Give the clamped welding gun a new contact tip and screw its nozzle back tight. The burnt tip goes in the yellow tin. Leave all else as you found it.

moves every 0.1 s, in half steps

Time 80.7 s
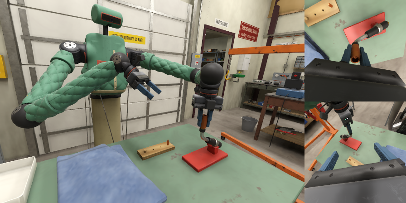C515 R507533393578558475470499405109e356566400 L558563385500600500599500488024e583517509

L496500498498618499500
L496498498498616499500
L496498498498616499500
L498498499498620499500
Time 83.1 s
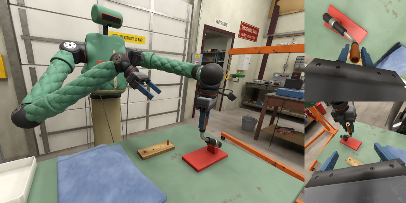C515 R507533393578558475470499405109e356566400 L558563385500600500447500415036e584510509

L497496501500384500500
L497496501500384500500
L497496501500382500500
L497496501497382501500
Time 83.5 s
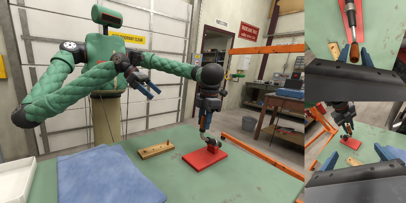C515 R507533393578558475470499405109e356566400 L558563385500600500529501404036e584513509

L497498503498384499500
L497496501500384500500
L497494501499382502500
L497496501499382502500
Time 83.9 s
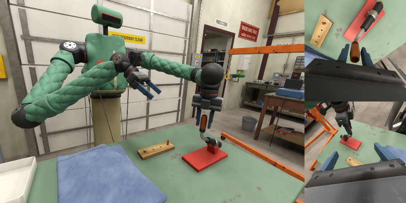C515 R507533393578558475470499405109e356566400 L558563385499600499591500458036e583516509

L497498501500386500500e491510485
L497496501500386500500
L497494501500384500500
L497496503500382500500
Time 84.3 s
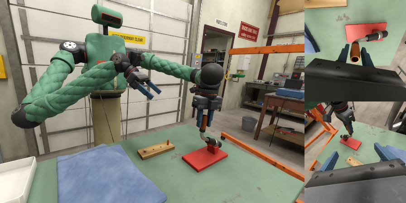C515 R507533393578558475470499405109e356566400 L558563385500600499592501539036e583518509

L497496501500382500500
L496498500500386500500
L496496500500384500500
L497496501500384500500
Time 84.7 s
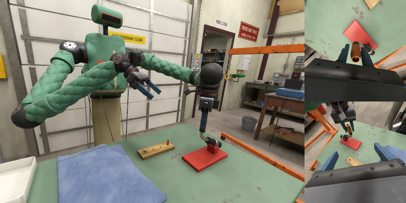C515 R507533393578558475470499405109e356566400 L558563385500600499533500594036e582521509

L497496501500386500500
L497496501500384500500
L497496501500386500500
L497498503500392500500
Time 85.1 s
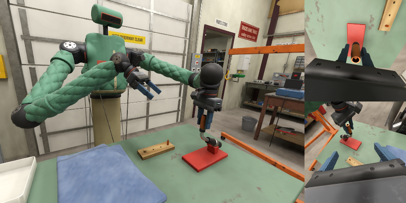C515 R507533393578558475470499405109e356566400 L558563385501600500452500588036e580525508

L497496503500432500500
L497496501500472500500
L497496501
L497496501500500500464
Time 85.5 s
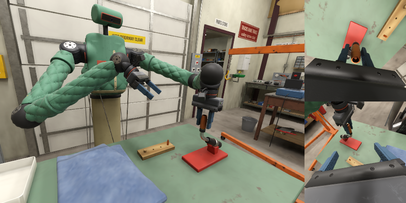C515 R507533393578558475470499405109e356566400 L558563385501600500435500576036e580527508

hold
hold
hold
L498496499498508499500
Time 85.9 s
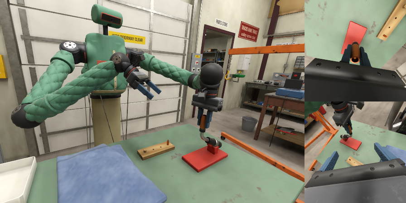C515 R507533393578558475470499405109e356566400 L558563385500600500435500576024e580527508

L498496499498548499500
L498496499500590500500
L498496499499610497500
L498496499498618499500
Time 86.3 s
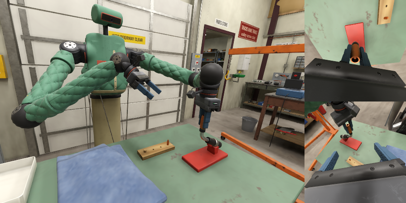C515 R507533393578558475470499405109e356566400 L558563385500600500492500600024e581525509

L498496499498616499500
L498496499499618497500
L498496499498616499500
L498496499498618499500
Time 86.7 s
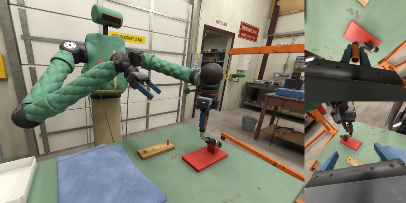C515 R507533393578558475470499405109e356566400 L558563385500600500569500572024e582521509

L498496499498618499500
L498496499498616499500
L498496499498616499500
L498496499498616499500
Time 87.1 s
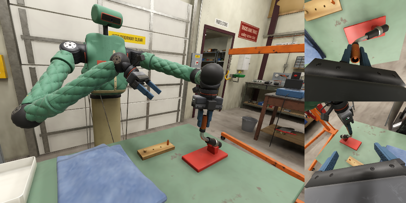C515 R507533393578558475470499405109e356566400 L558563385499600500600501498024e583518509

L496496498498618499500
L496496498498618499500
L496496498498618499500
L496496498498618499500
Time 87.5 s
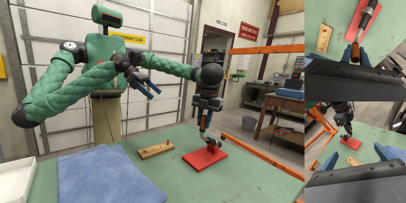C515 R507533393578558475470499405109e356566400 L558564385499600500566501425024e583515509

L498496499498620499500
L498496499498620499500
L498496499498618499500
L496496498498616499500
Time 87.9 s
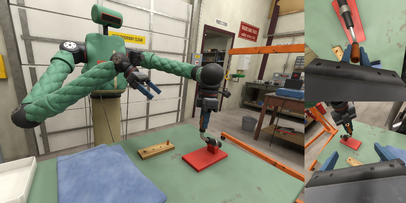C515 R507533393578558475470499405109e356566400 L558564385500600501487501401024e584512509

L496496498498618499500
L496496498498618499500
L498496499498616499500
L498496499498608499500
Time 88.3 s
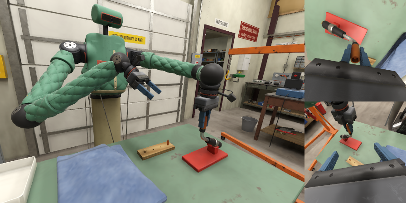C515 R507533393578558475470499405109e356566400 L558564385500600501418500443024e584510509

L498496499498570499500
L498496499498528499500
hold
hold
L498496499498500499514
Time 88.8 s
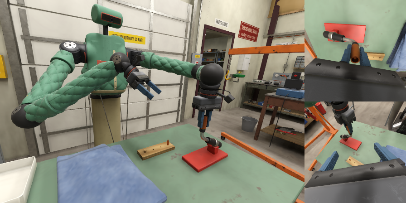C515 R507533393578558475470499405109e356566400 L558564385500600501408500462024e584510509

L498496499498500499512
hold
hold
L497496503500492500500
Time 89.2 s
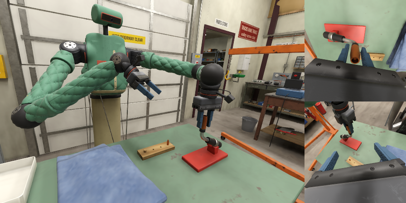C515 R507533392578558475470499405109e356566400 L558564384500600500408500462036e584510509

L497496503500454500500
L495496502500412500500e492506483
L495496502500390500500
L497496501500384500500
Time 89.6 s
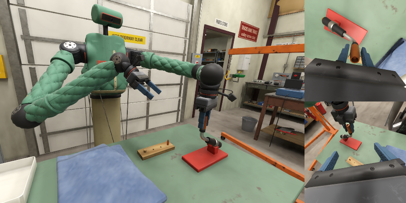C515 R507533393578558475470499405109e356566400 L558564385500600500439500421036e584510509

L497496501500384500500
L497496501500382500500
L497496501499382502500
L497496501498382499500
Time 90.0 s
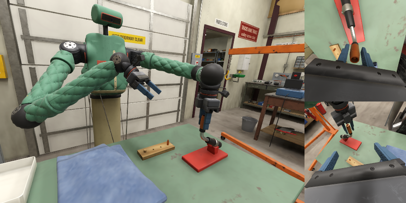C515 R507533393578558475470499405109e356566400 L558564385499600500518501402036e584513509

L497496501498384499500
L497498503500386500500
L497496501499384502500
L497496501500384500500
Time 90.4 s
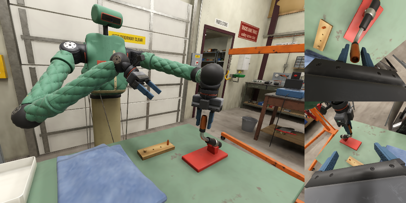C515 R507533393578558475470499405109e356566400 L558564385499600500585500447036e583515509

L497496501500382500500
L497496501500384500500
L497496501500384500500
L496496500500384500500
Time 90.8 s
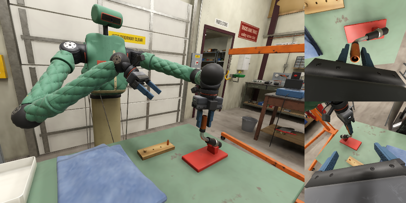C515 R507533393578558475470499405109e356566400 L558564385500600500596500529036e583519509

L495498502500384500500
L497496501498384499500
L497496501498384499500e489514484
L497496501500384500500
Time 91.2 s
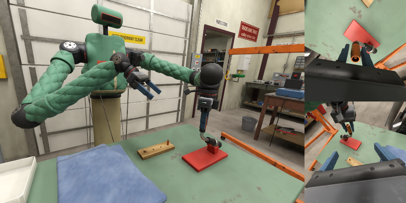C515 R507533393578558475470499405109e356566400 L558564385501600499543501590036e582522509

L497496503500384500500
L497498501499386502500
L497496501499386502500
L497496503500394500500
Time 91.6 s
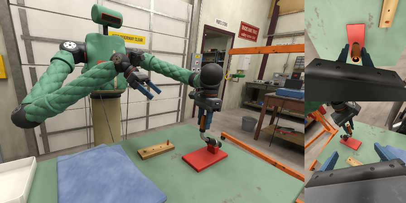C515 R507533393578558475470499405109e356566400 L558564385500600499462501593036e580525509

L497496503500428500500
hold
hold
L497496501500500500464
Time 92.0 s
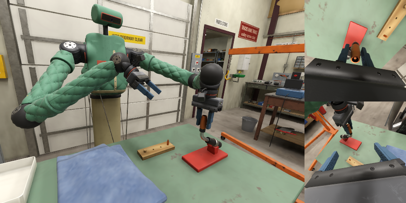C515 R507533393578558475470499405109e356566400 L558564385500600499435501576036e580527509

hold
hold
hold
L498496499501508498500
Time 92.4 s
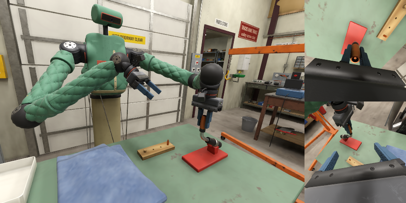C515 R507533393578558475470499405109e356566400 L558564385500600500435500576024e580527509

L498496499501546498500
L498496499499590497500
L498496499499612497500
L498496499499618497500
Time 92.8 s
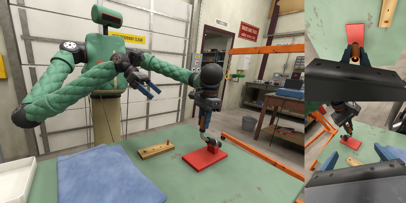C515 R507533393578558475470499405109e356566400 L558564385500600500482500598024e581525509

L498496499499616497500
L498496499499616497500
L498496499498616499500
L498496499498620499500
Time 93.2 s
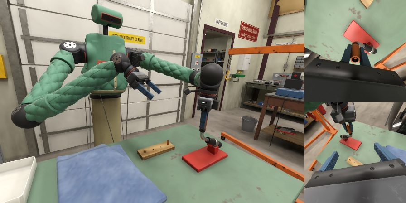C515 R507533393578558475470499405109e356566400 L558564385500600500561500579024e582521509

L498496499498616499500
L498496499498618499500
L498496499498618499500
L498496499498620499500
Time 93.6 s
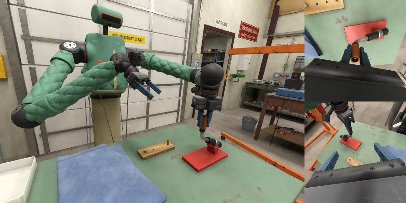C515 R507533393578558475470499405109e356566400 L558564385499600500600501508024e583518509

L498496499498618499500
L498496499498616499500
L498496499498618499500
L498496499498616499500
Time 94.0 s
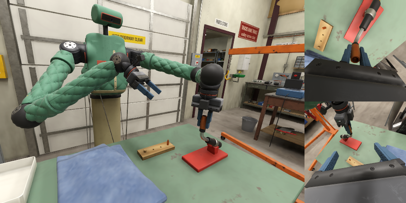C515 R507533393578558475470499405109e356566400 L558564385499600500572501431024e583515509

L498496499498616499500
L498496499498618499500
L498496499498618499500
L498496499498620499500
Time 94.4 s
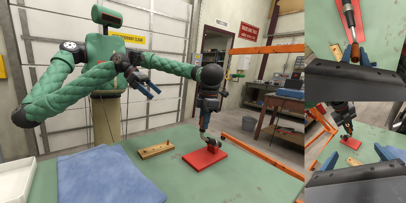C515 R507533393578558475470499405109e356566400 L558564385500600501498501400024e584512509

L498496499498618499500
L498496499500616500500
L498496499500616500500
L498496499498610499500
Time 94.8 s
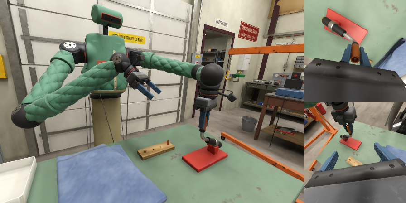C515 R507533393578558475470499405109e356566400 L558564385500600501424500435024e584510509

L498496499498570499500
L498496499500530500500
hold
hold
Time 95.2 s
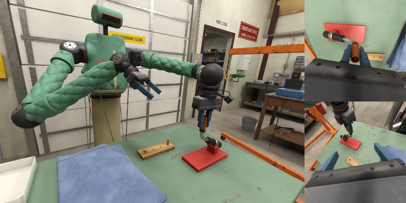C515 R507533393578558475470499405109e356566400 L558564385500600501408500462024e584510509

L498496499498500499514
L498496499498500499512
hold
hold
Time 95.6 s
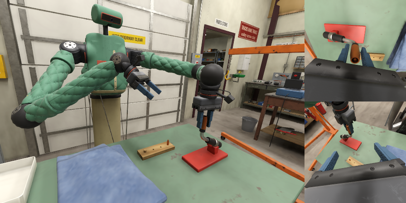C515 R507533392578558475470499405109e356566400 L558564384500600500408500462036e584510509

L497496503500492500500
L497494503500454500500e493504486
L497496503500412500500
L495496502500388500500
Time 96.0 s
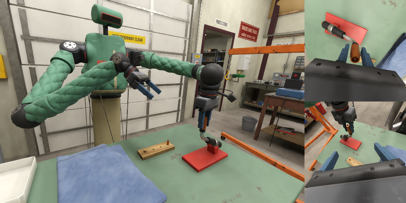C515 R507533393578558475470499405109e356566400 L558564385500600500432500427036e584510509

L496498500500382500500
L497496501500386500500
L497496501499384502500
L497496501499382502500
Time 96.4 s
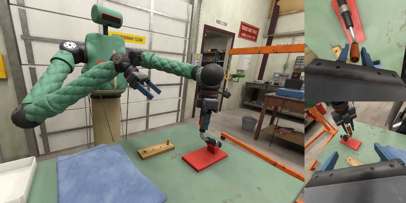C515 R507533392578558475470499405109e356566400 L558564385499600500508500400036e584512509

L497496501500384500500
L497496503500384500500
L497496501500386500500
L497496501500386500500
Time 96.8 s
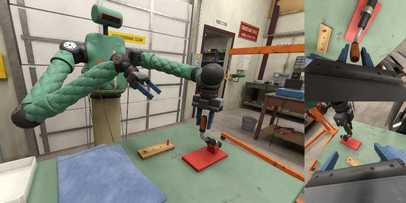C515 R507533393578558475470499405109e356566400 L558564385499600500579501439036e583515509

L497498501500382500500e491512485
L497496501500384500500
L497494501500386500500
L495496502500386500500
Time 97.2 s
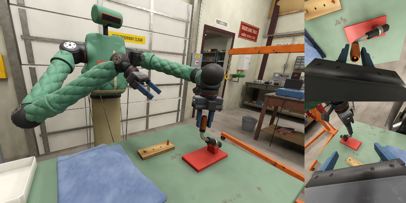C515 R507533393578558475470499405109e356566400 L558564385499600500598501518036e583517509

L497498501500384500500
L497496501500384500500
L497498501500384500500
L496496500500384500500
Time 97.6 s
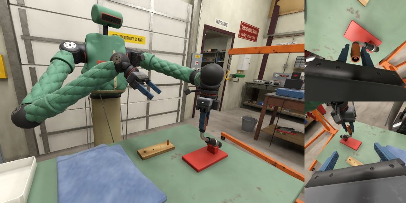C515 R507533393578558475470499405109e356566400 L558564385500600499552501585036e582521509

L497496501500384500500
L497496503500384500500
L497496501500382500500
L497496501500382500500
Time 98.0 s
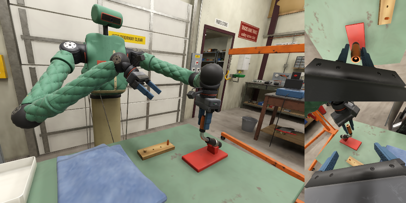C515 R507533393578558475470499405109e356566400 L558564384500600499471501596036e581524509

L497498503500392500500
L497496501500430500500
L497496501
hold
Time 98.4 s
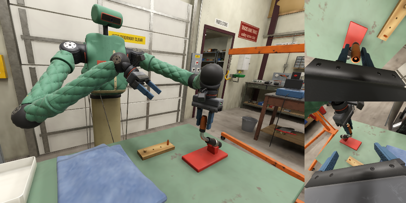C515 R507533393578558475470499405109e356566400 L558564385500600500435501576036e580527508

L497496503500500500464
L497496501
hold
hold
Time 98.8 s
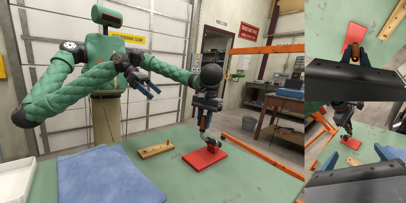C515 R507533393578558475470499405109e356566400 L558564385500600500435500576024e580527509

hold
hold
L498496499498508499500
L498496499499546497500
L498496499501590498500
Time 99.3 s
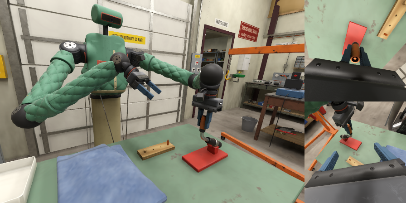C515 R507533393578558475470499405109e356566400 L558564385500600500445500584024e580527508

L498496499499612497500
L498496499499616497500
L498496499499618497500
L498496499499616497500
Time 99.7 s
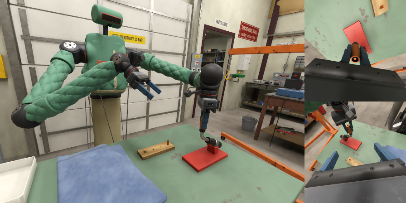C515 R507533393578558475470499405109e356566400 L558564385500600500523500597024e581523509

L498496499499618497500
L498496499498618499500
L498496499498616499500
L498496499498618499500
